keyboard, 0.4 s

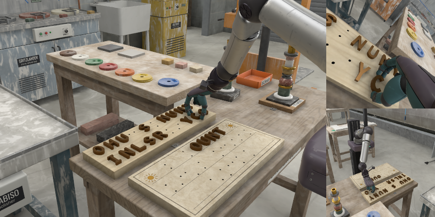R 135 556 1132, 0 100 0, -74 0 67, 42, tips 16 16 125, 24 72 125, 6 73 125, -10 40 66, -22 39 59. Base. Camera 601, 0 43 90, 100 -1 0

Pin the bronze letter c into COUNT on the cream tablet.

> a1 r11 x18 thumb 0 8 -2 index -1 -4 -1 middle 0 -4 -2 ring 0 1 -2 little 0 1 -3
